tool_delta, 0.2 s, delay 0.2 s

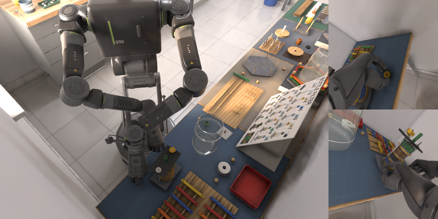R -36 883 432, 7 98 -19, 29 -20 -93, 0, tips 32 78 95, 29 110 121, 6 40 64, -10 37 59, -22 37 54. L -135 861 304, 0 100 0, -8 0 100, 26, tips 15 -25 125, 24 -66 125, 6 -68 126, -10 -42 57, -21 -41 52. Base. Camera 893, -1 79 61, 100 2 0

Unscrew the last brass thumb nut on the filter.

R499496505503499500500t500500500i499489503m500500501r500500500l500500501 L500500425500500500507t500504500i500495500m500497500r500502506l500501505 B500500500
